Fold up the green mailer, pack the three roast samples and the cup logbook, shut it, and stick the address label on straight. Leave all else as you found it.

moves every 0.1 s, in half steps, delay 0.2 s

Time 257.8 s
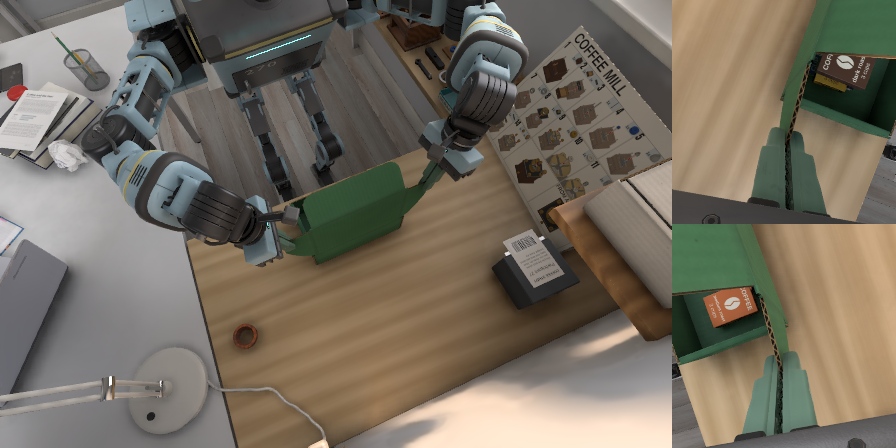C566 R466662310533594508522500402002e386629349 L535663341472594481442500581002e563625427

R509500524502566500500 L477500511502432502500e504472517
R513500523500568500500 L476500509500432500500e496472507
R516502522498566498500 L474502507498432500500e490472500
R516504520497564497500 L474504505494432501500e486472497
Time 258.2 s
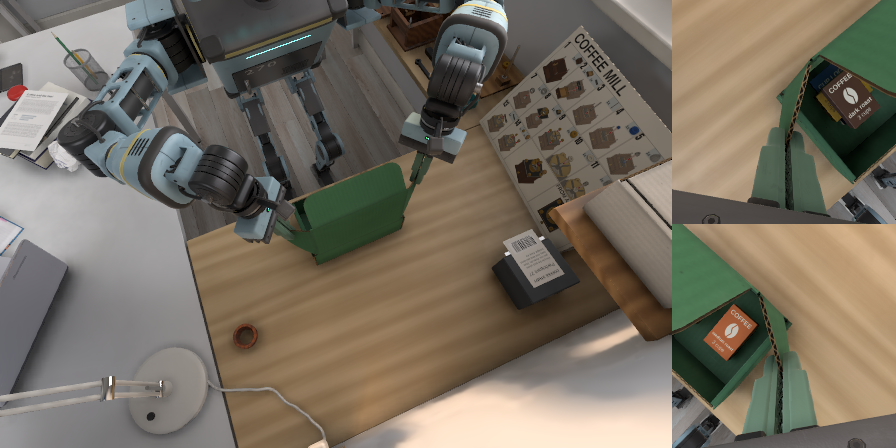C566 R466662316533594491472500404002e379627350 L531663344485594469410500543002e567620433

R518504520493564494500 L475506503492432500500e481472492
R518508520490564490500 L475508503487434501500e480474489
R518510520487562485500 L474512505482436500500
R516514520483556482500 L476516507476440499500
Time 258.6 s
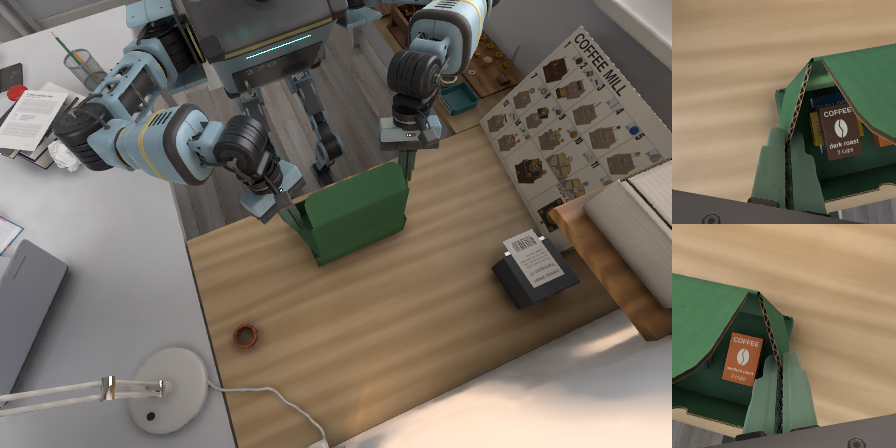C566 R470663321526593472430499429002e380622351 L526663346504592462400502494002e564614432

R512516519479546481500 L480518508472448496500
R504522517474528480500 L487522512469466493500
R497526516467512481500 L492526517466484489500
R491530512465502482500 L496530518466494485500
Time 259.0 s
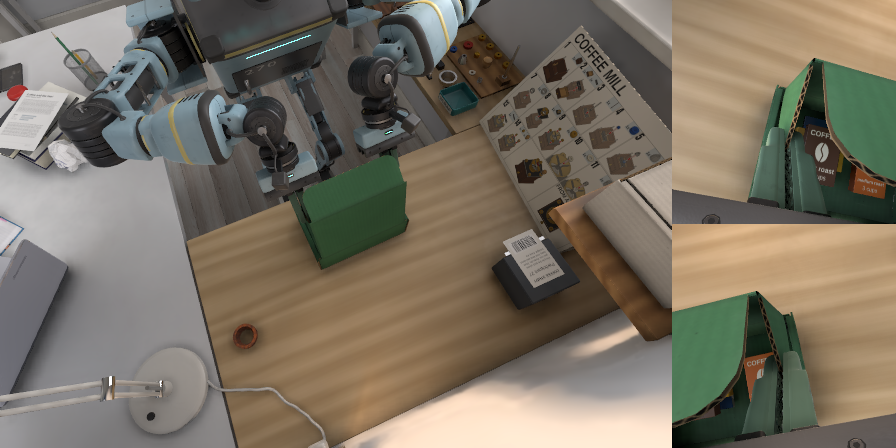C566 R473665325521584451408501462002e384621351 L520666347525584452412499453002e559610429

R490532508465498484500e482522496 L500532518467498483500e501512494
R490534506465496484500e485526495 L501532516467502481500e498516489
R490534506465496484500e491536494 L503534515467502481500e496524483
R490536506464496486500 L501534513467502481500
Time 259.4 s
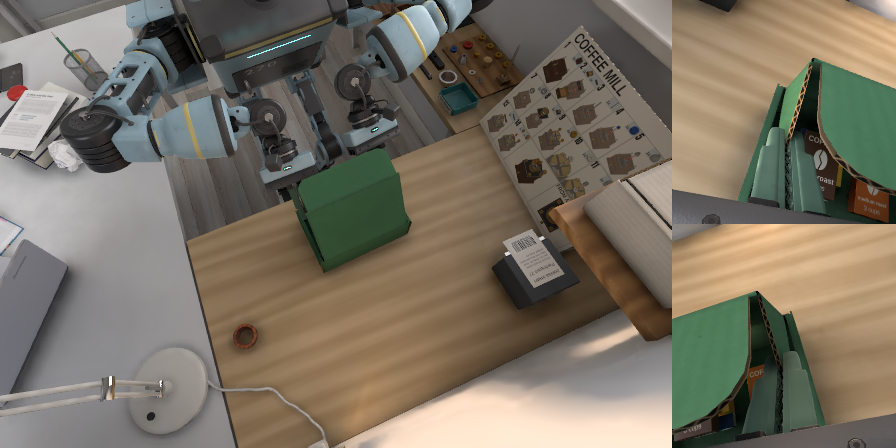C566 R473671329530565431407504463002e381625350 L518672350536565433414496449002e559612429

R489536504466496487500 L501534513469500481500
R491534502468498487500 L502532511471500483500
R491530502472500488500e509540496 L503528507474500486500e484536472
R494520501483500492500 L503516505483498492500
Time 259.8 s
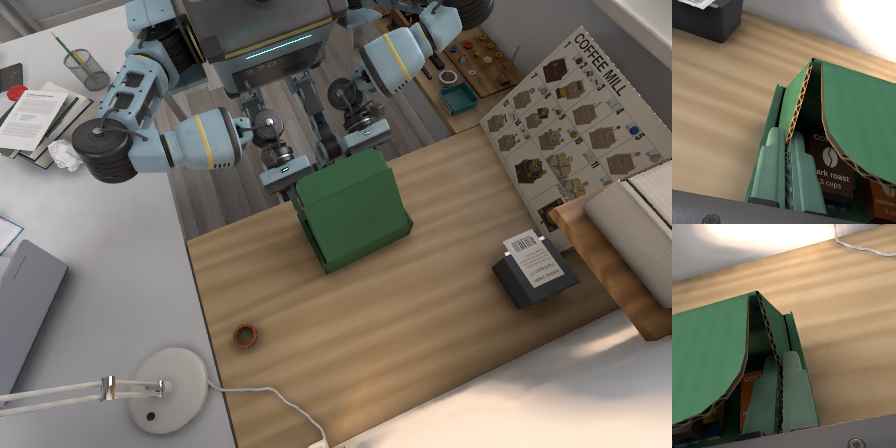C566 R472678331540541418409503458002e381633349 L518679353541541419412497453002e558618424

hold
L504500501
hold
R500500500500500500500
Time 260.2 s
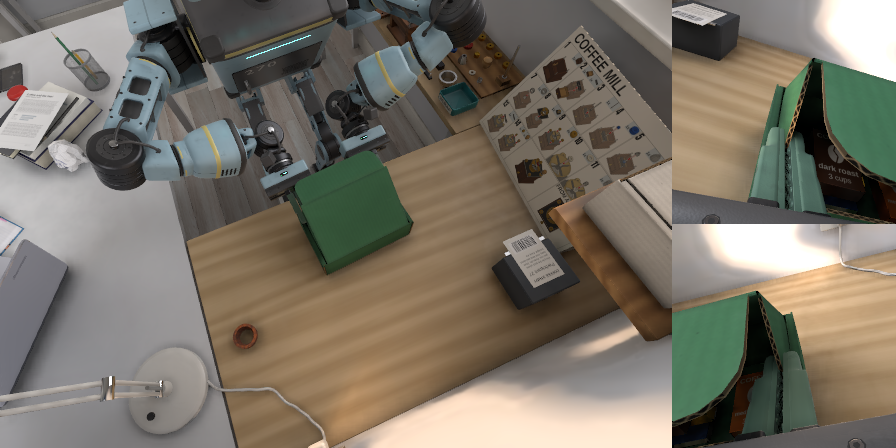C566 R471681332543528414410502456002e382638348 L517682354543527414411497454002e555623419

hold
hold
hold
R500500500500500500500 L504500499
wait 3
R500500500500500498512
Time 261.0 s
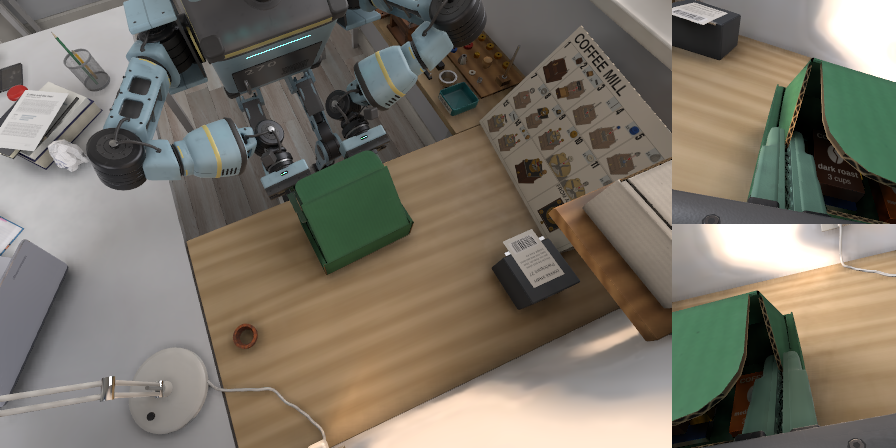C566 R471681332543528414410501456002e382638348 L517682355543527414411497454002e555623419

hold
hold
L502500498500500500500
hold
R490496516500502498500
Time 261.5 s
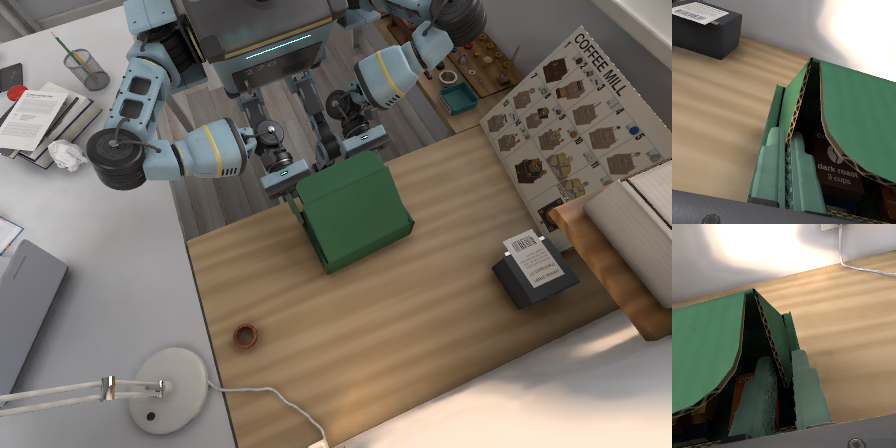C566 R471681332543528414410502456014e382638348 L518682355544528414411497454002e555623420

R473490539 L500500500
R456476550506498511500e473472502
R442462549514490532500e452436512
R443452539520482547500e427430517
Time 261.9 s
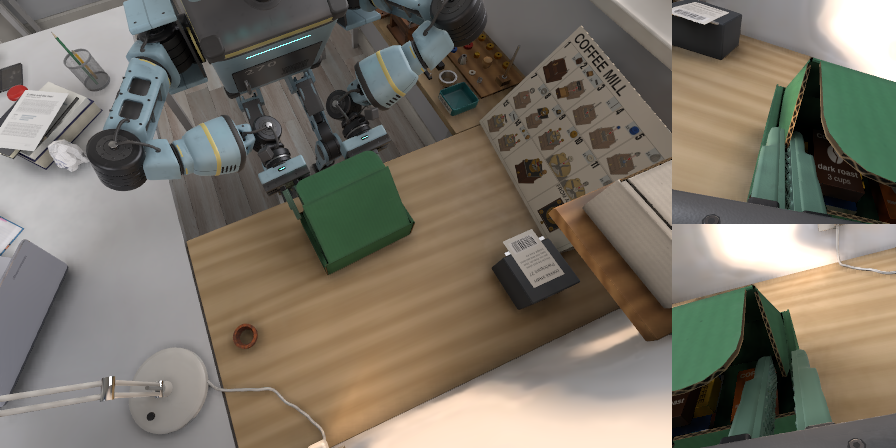C566 R469680336543528414410503456014e381639348 L518682354544528414411497454002e555623420

R451446528525476556500
R465446521526470561540e438466521
R491436514523462562540e470464518
R512438509523456562540
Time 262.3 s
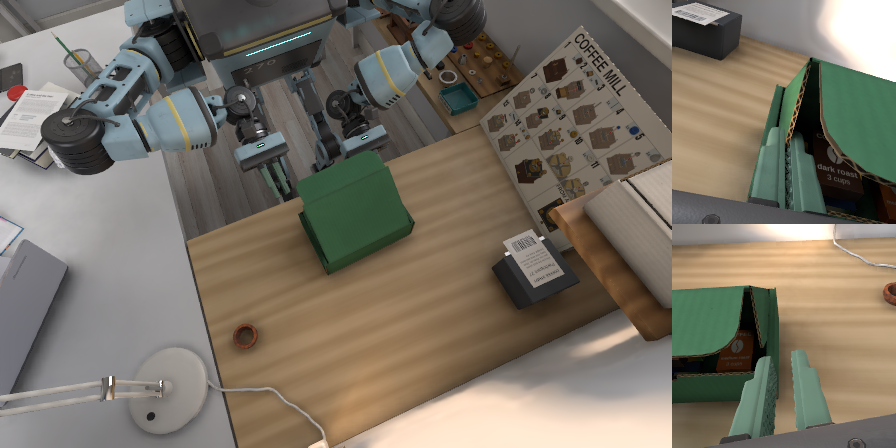C566 R457671344540552424418482445014e368625352 L518683354544528414411497454002e555623419

R546440506522442552540
R571454505524430542534
R591470503524424530500
R606484502524420520500
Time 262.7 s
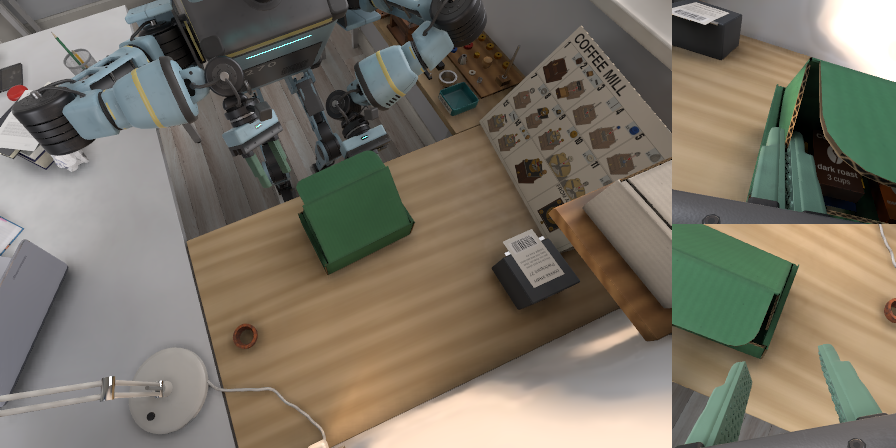C566 R460658347533579448454465418061e367615355 L518682354544528414411497454002e555623420

R605500506522424513500
R596510508519432508500e590526489
R583526514514446503500e579524495
R568540517508460500484
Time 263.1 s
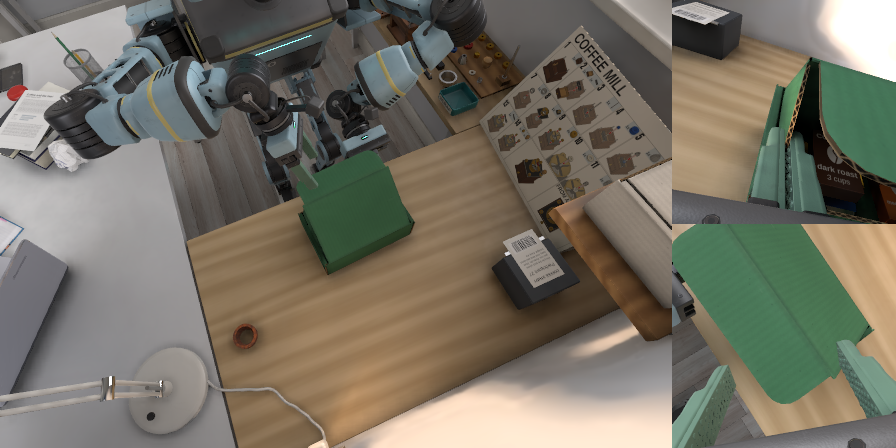C566 R481654347538591484512478403080e384617352 L518682354544528415411497454002e555623420

R546546514504474499500
R527544508502486498500
R512540503500494498500
R504538501
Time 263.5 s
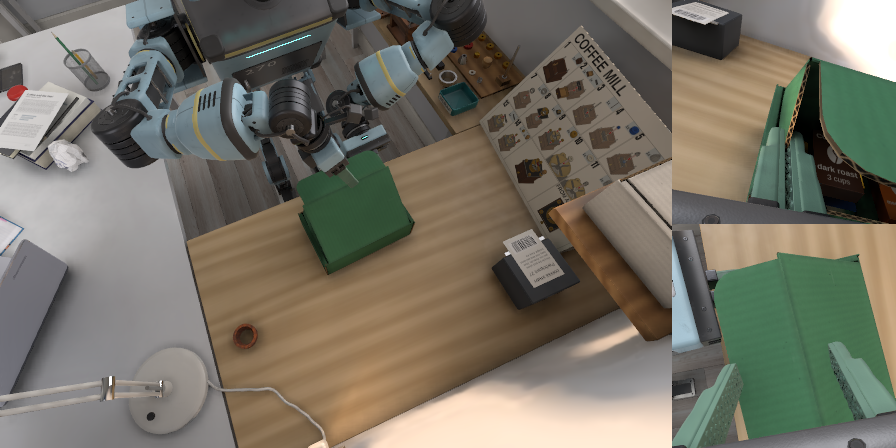C566 R496661351538592504542487410064e398623351 L518682354544528414411497454002e555623420

R500526500
R500512500
hold
hold
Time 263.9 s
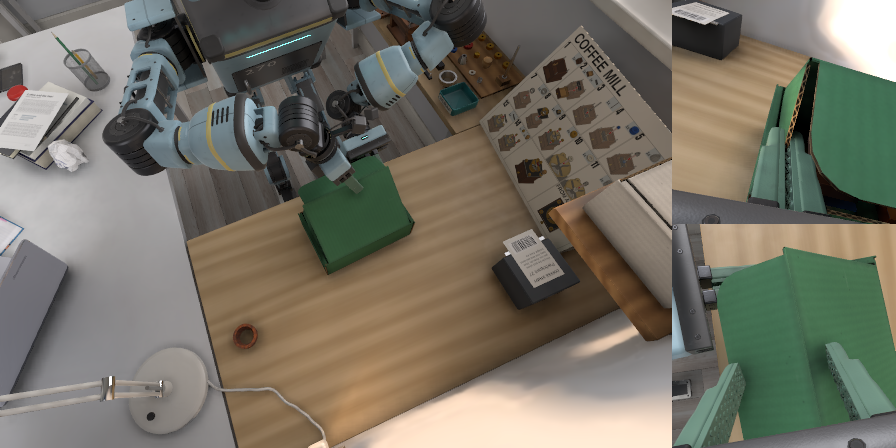C566 R497668351539592506545486412065e399628350 L518683354544528414411497454002e555623420

L506498499500502500514
L512498503500504500500
L501496525
L486492546503502503500e508488510
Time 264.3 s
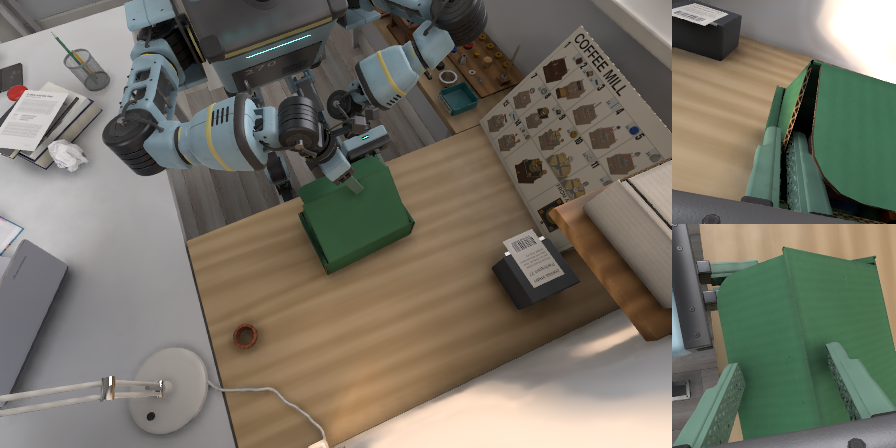C566 R497668351539592505545486412065e399628350 L519682354543527414411497455014e556623420

Re498496498 L498486549514506509500e531478537
L523482538529512517500e570480585
L546480522542514525500e592490622
L558482508549518531500e587506635
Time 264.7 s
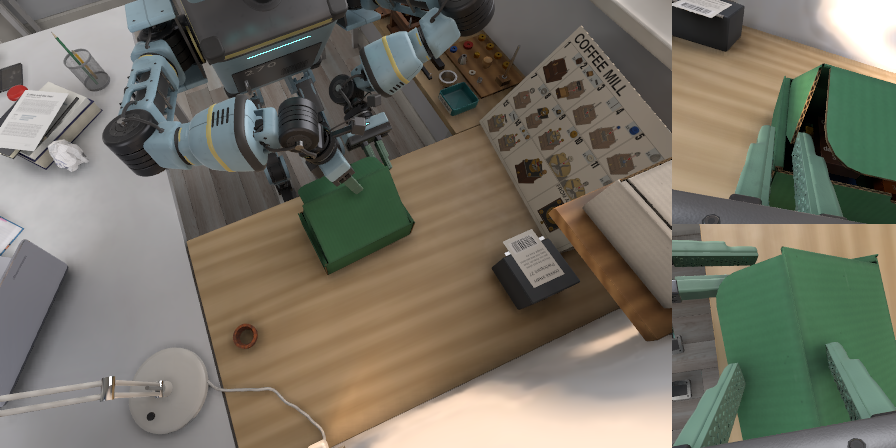C566 R497668351539592506545486412065e399628350 L519680363538536415409497458016e560621425

L558484486548518535524e562516610
L554496460547514537500e531526554
L549506445546512534500e509532504
L542510439542510534500
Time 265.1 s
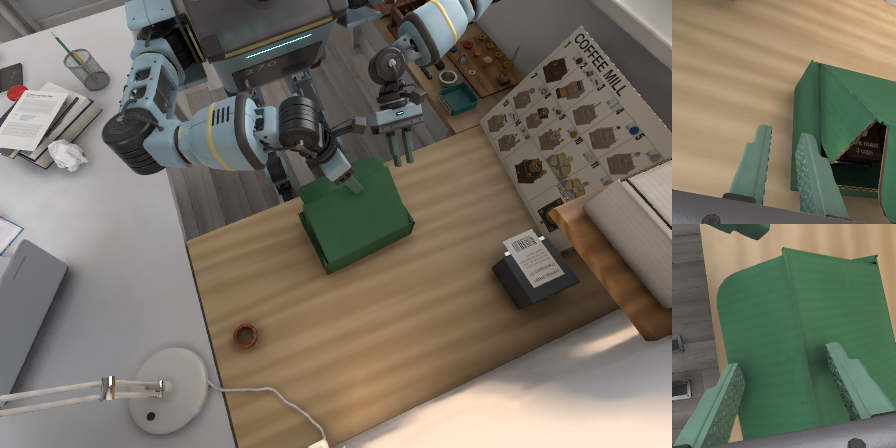C566 R497669351539592506545486412064e399627350 L531677362517570431407489466028e577621450

L536512438538508531500
L530512439535506528500
L521516441531506525500
L514516444528504522500
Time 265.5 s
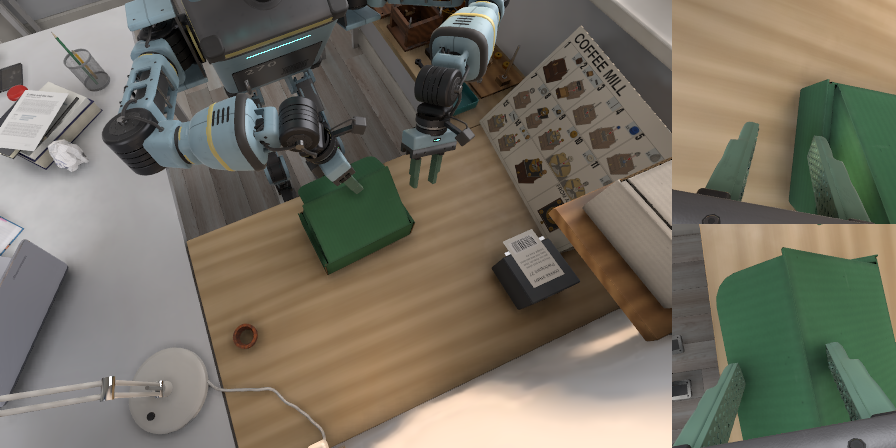C566 R497669351539592506544486411065e399627350 L539679349494589455409477466040e576626446

L508518444526504520540
L496524444521502517540
L484530441515500514539
L473532443512500511500
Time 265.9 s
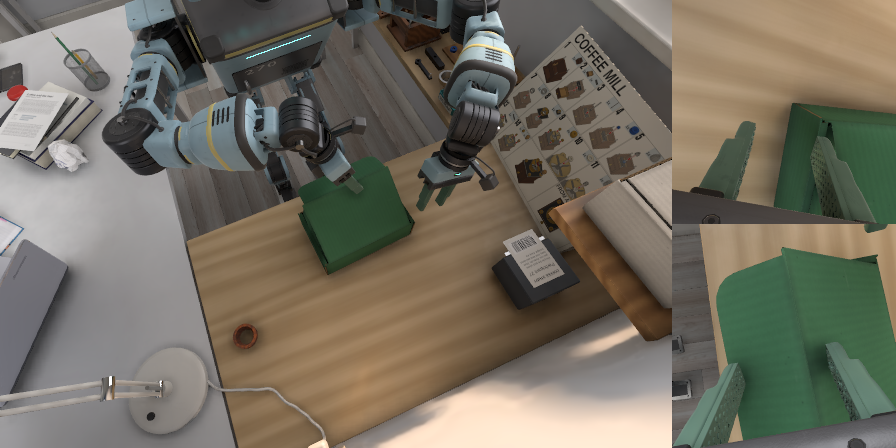C566 R497669351539592506544486411065e399627350 L541683337477594476412469463052e567630429

L460534446510500508500
L451536453507498506500
L443534461
L444530476
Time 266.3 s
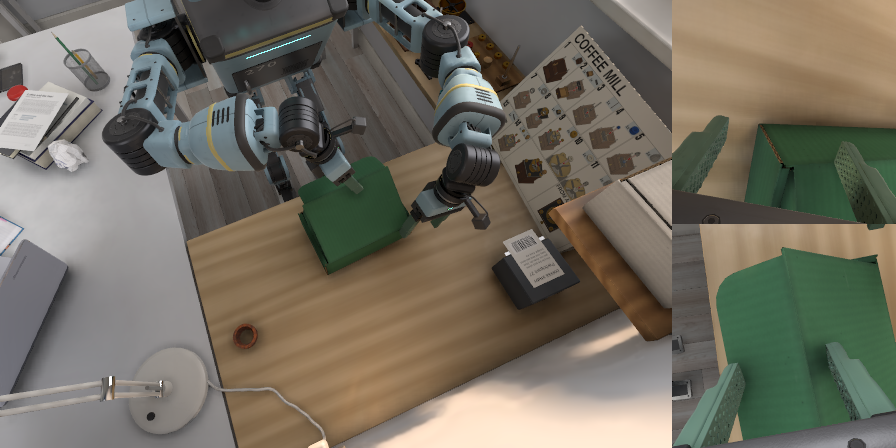C566 R497669351539592506544487411065e399627350 L534690326469594485415466461084e550637413

L458518495500500498500e491500496
L476508509
hold
L499502504
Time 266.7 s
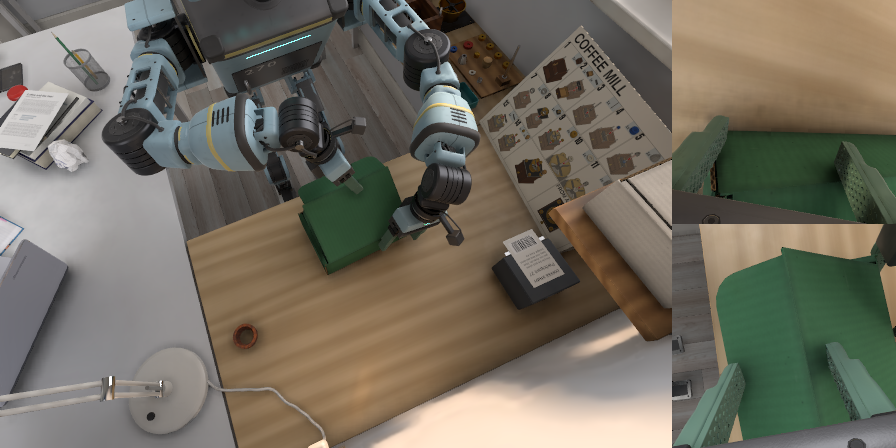C566 R497669351539592506544486411065e399627350 L523695322470594485415466460084e540640407

hold
hold
R508510493495502497500
R517518489489502494507
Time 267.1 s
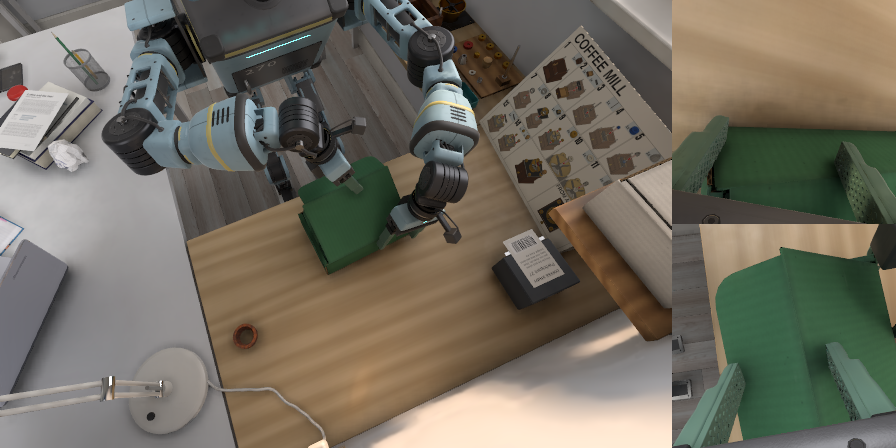C566 R497669351539592506544487411065e399627350 L523695323470594485415466460084e542640408

R519522486487502493500
R516524483489502496500
R514524481489502494500
R512522480489500494491
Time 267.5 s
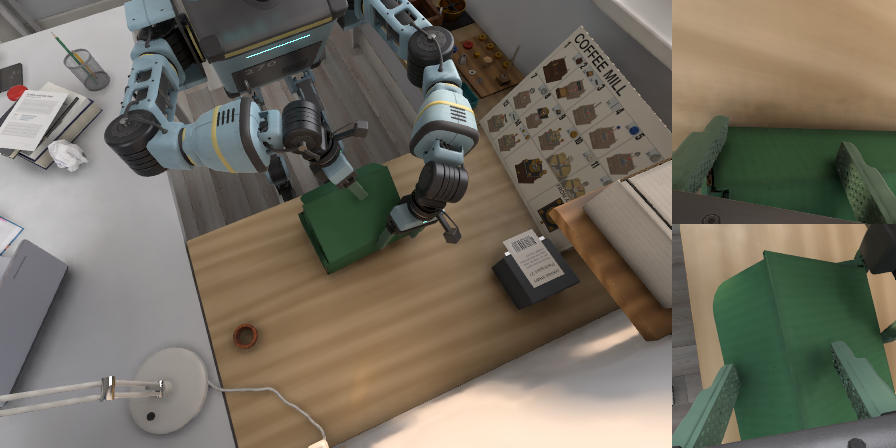C566 R500672349542591499543479412072e400628350 L523695323470594485415466460084e542640408

R512522482489500494500
R510522484491500496493
R503524495495500497500
R499524504
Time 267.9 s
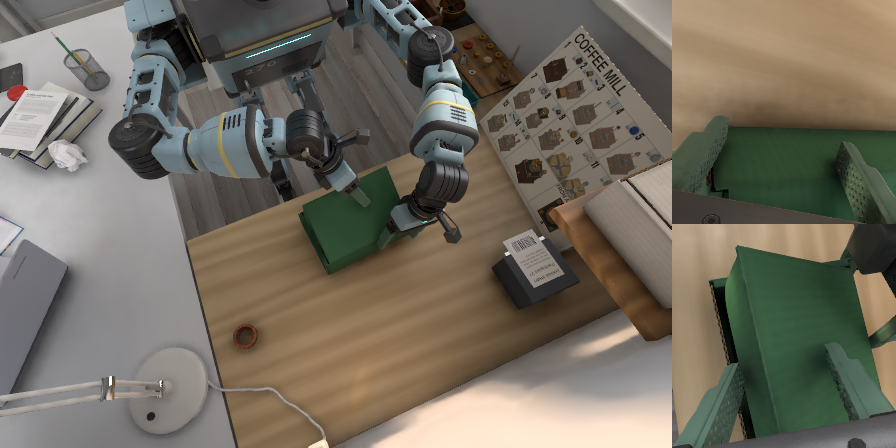C566 R502676345546589492542471414061e400631350 L523695323470594485415466460084e542640408

R497518505
hold
hold
hold
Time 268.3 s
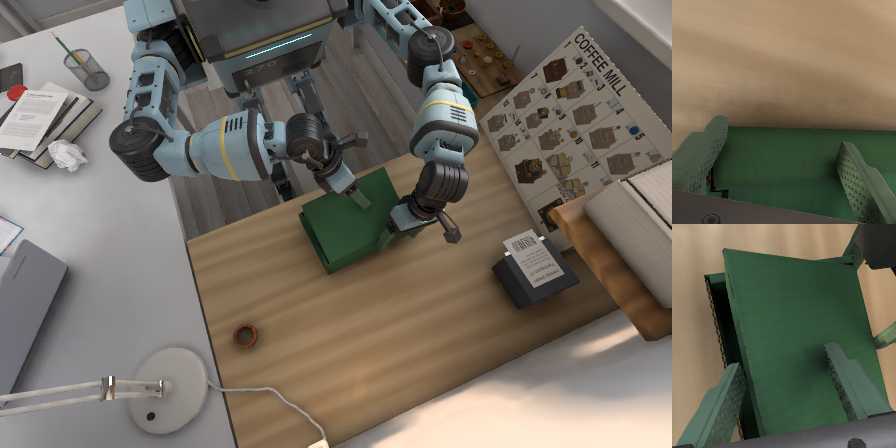C566 R502679345547588490541468415062e399632349 L523695323470594485415466460084e542640408

R494506511509502506500
R489506524518502510496
R488508528522500511500 L500500500
R489514524524498511504e510508500 L506496501
R489520520524500511500e512508501 L529484500498502500500
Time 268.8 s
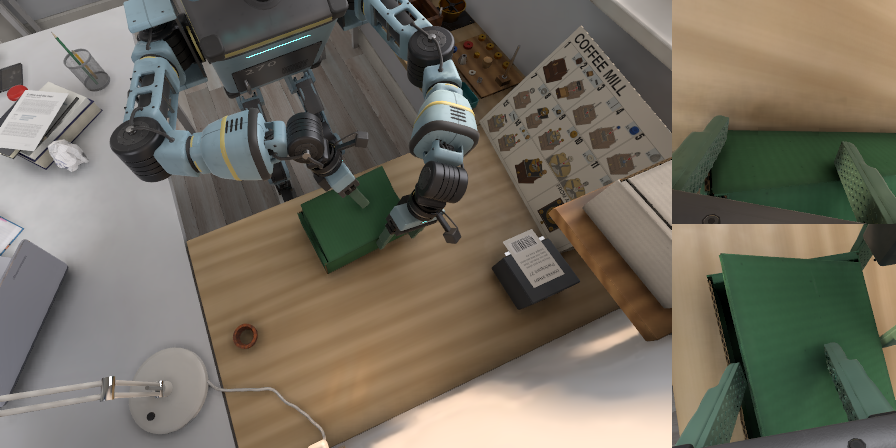C566 R501680347544589494541474413061e399633349 L522695323470594485415466460084e542640408

R493522515524500511500 L554470506497504495460
R496522511522500511503 L577452523493512486460
R498524508516500510500 L588444539489520475460
R499520504509500506500 L593442545484528468462e571448558
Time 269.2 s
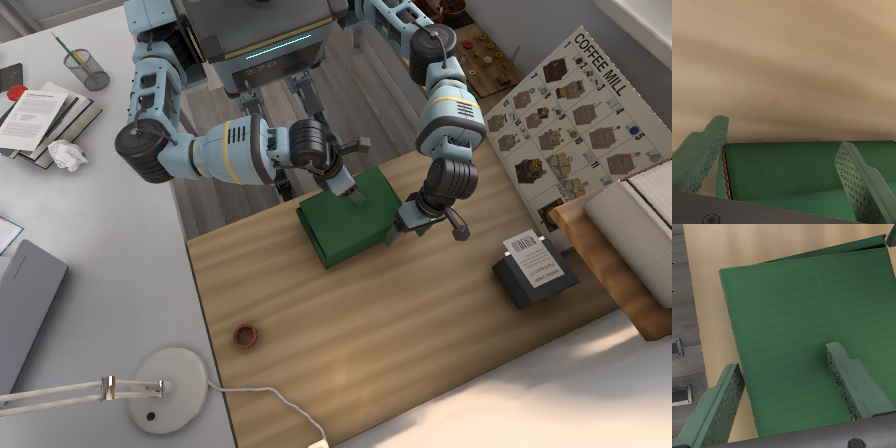C566 R499682351538592509543491410065e401634350 L528692323471594485414467462081e544638409

R500518502 L590452540484534462486e559448558
R500514502 L588466529483540453500
R500504502 L584480518481548447500
R500478502 L580486507478554442500
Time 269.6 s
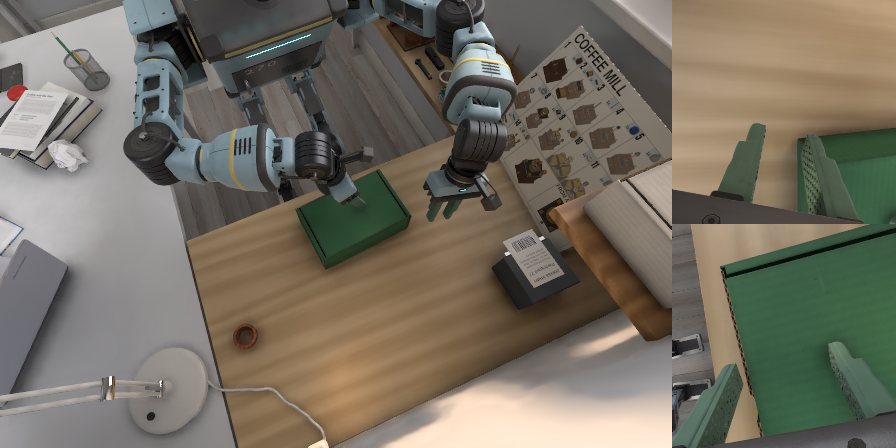C566 R499686352534593515543499410068e403637350 L548680332489597478403485483034e558628421

R500454500 L579492503479556438500
R502442490499500506500 L578492500479558436500
R501448476495500515472 L576492498477558436500e539498557
R503456456489500524500 L574490498477558436500e538500561
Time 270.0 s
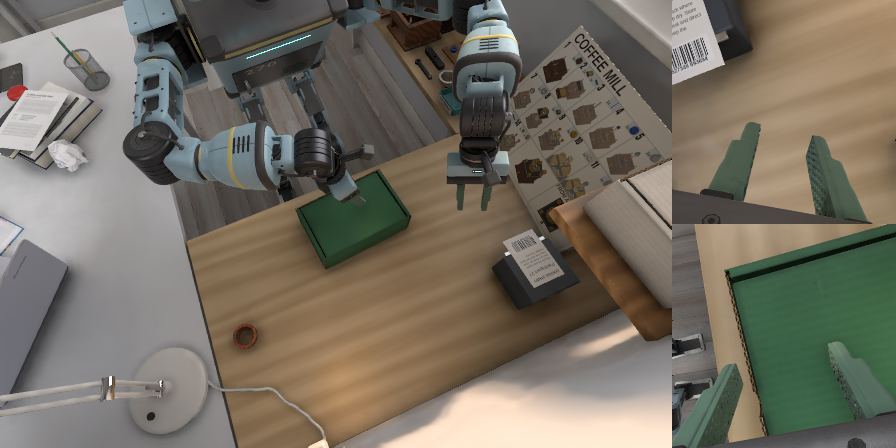C566 R499682352534593515543499410068e403635350 L566677334517591462406527521038e567624432

R504462442485500532500 L572488499477558438500e537508563
R506468436482500535500 L566490500478554440500
R506472436482500535500 L561490501479550444500
R501480455488500526500 L541494501486536460500
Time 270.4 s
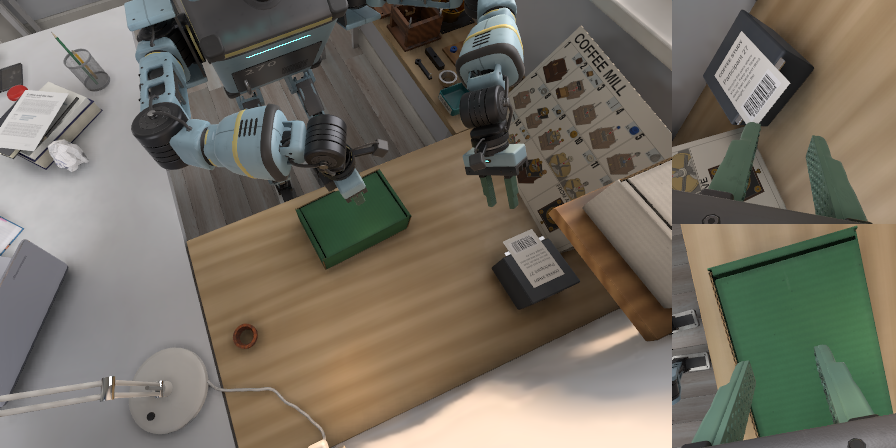C566 R499672343518598509543500410041e414626354 L582675333533570436445569547038e576625444

R500490482
hold
R498500498498500500500
L502500500500500500491
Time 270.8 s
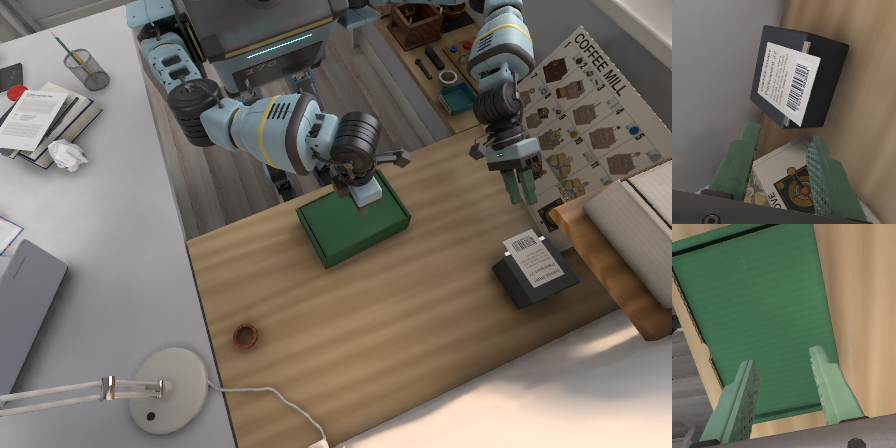C566 R500667334500600501543501410040e429622362 L590674334531553421481585549038e580629453

L502512492488506497500
L498530481470514496500e514576513
L494542478462520494500e514606519
L498538483463520492500e506606518
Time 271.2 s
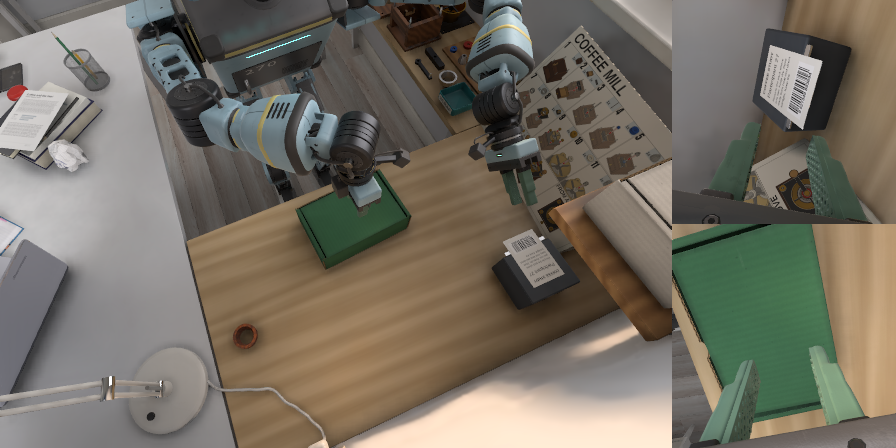C566 R500667334500600500543500410040e429622362 L590674333530550419482587547038e580630453

L496532483467518493500e497604516
L496528481471516494500e487608505
L499528475475514495500
L506520471482508496500
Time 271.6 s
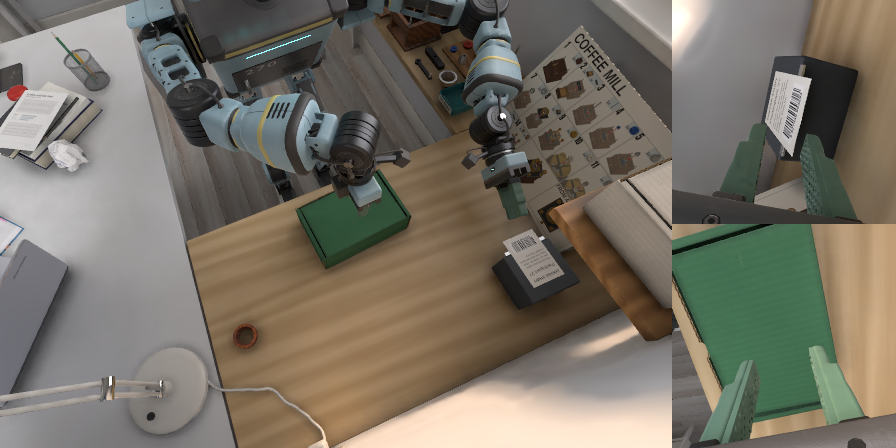C566 R500667334500600500543500410040e428622361 L589682328519526405491596525029e582652456

L511512468
L510502465
L510500465500500500471
L508500473
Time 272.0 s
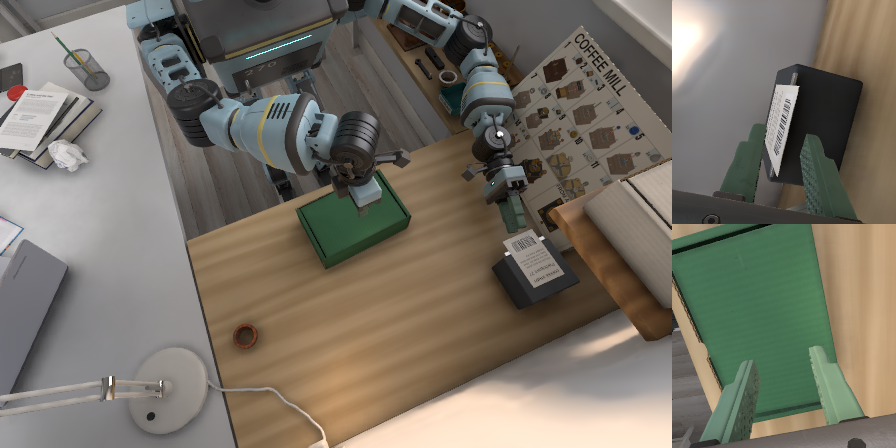C566 R500667334500600500543500410040e428622361 L589687322513514402495599513029e577667452

L503496488
L500496498
hold
hold
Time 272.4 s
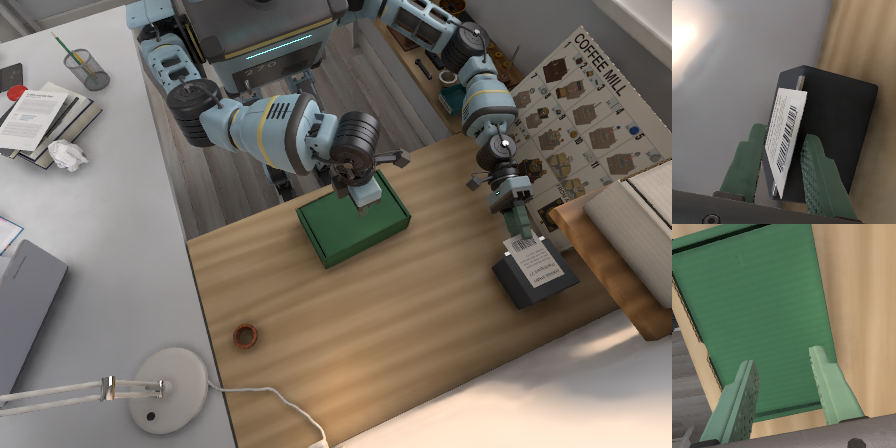C566 R500667334500600500543500410040e429622361 L590687317513514402495599513027e575667447

hold
hold
hold
R503510484500498500460 L500484498
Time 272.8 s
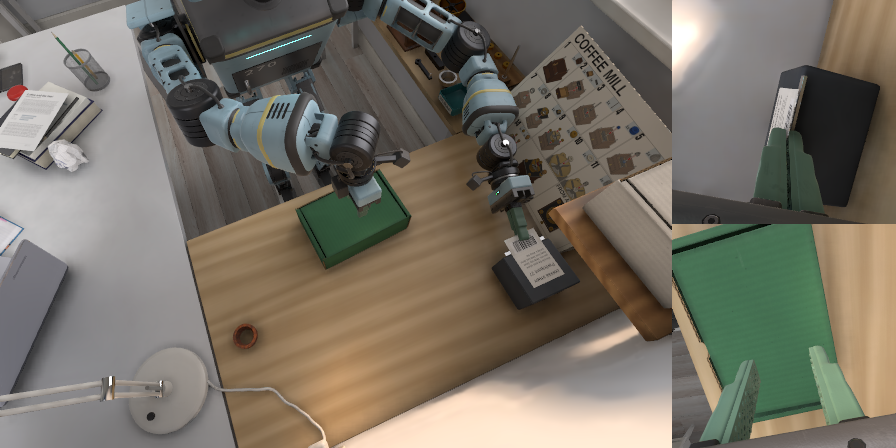C566 R500667334500600500543500410040e429622361 L591686317513514402495599513000e575667447

R508520471500496500500 L501466494
R507516479 L501458494
L498458500
L486454507
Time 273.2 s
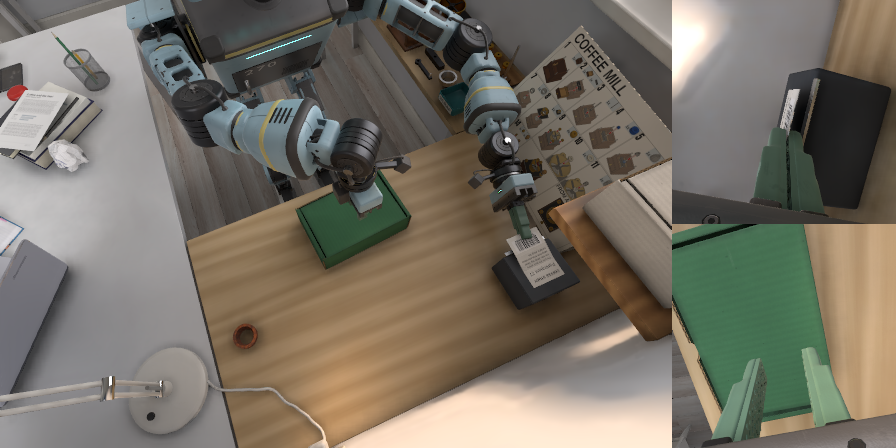C566 R501669331500600500544500410022e431624363 L591683316513514402495599513000e575663446

L470454514
L440468522
L412484528
L398494529500498500500
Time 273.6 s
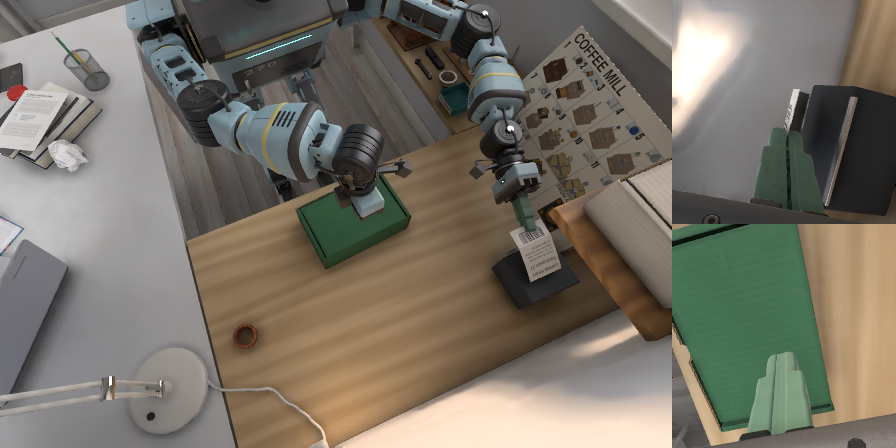C566 R501670330500600500545500411000e432625363 L588673317513514402495599513000e578655448

L396494529
L395494531500498500500e500502502
L397494531e497498493
L395494531500498500500
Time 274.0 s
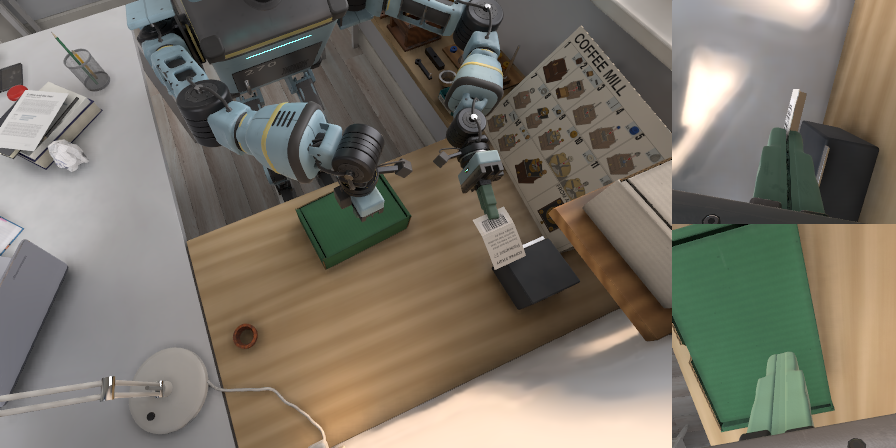C566 R501670330500600500545500411000e432625363 L567671324514514402495599513000e580655452

L396494529
L396492529
L397496531500498500500
L398500529
